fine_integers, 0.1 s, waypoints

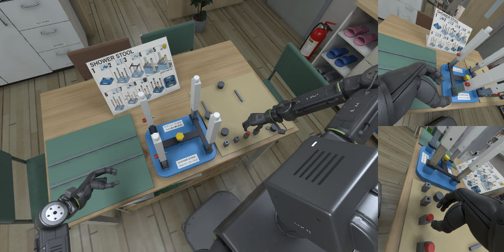R 313 -336 842, 0 0 -100, 75 67 0, 30, tips 13 19 104, 20 61 105, 5 61 105, -9 34 55, -18 33 50. L 462 276 997, -34 -83 -44, -91 17 39, 36, tips 13 -15 104, 19 -63 106, 5 -64 105, -8 -34 55, -18 -33 50. Base. Camera 182 183 1683, 35 -31 -88, -63 -77 2
31287,-33619,84227,12841,28648,-5,2961,1265,1851,10442,1978,6082,10517,545,6062,10530,-856,3385,5541,-1830,3333,4957,46186,27564,99677,14905,-14127,4594,3618,1273,-1468,10445,1946,-6318,10564,493,-6374,10526,-838,-3403,5532,-1768,-3326,5004,0,0,0

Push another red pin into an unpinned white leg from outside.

31290,-33585,81427,12934,28662,55,2876,1270,1989,10443,1988,6018,10536,544,5921,10533,-883,3386,5441,-1747,3221,4816,46200,27450,99653,14891,-14001,4588,3693,1283,-1391,10445,1948,-6306,10564,490,-6378,10522,-841,-3416,5491,-1744,-3327,5021,25,12,-7
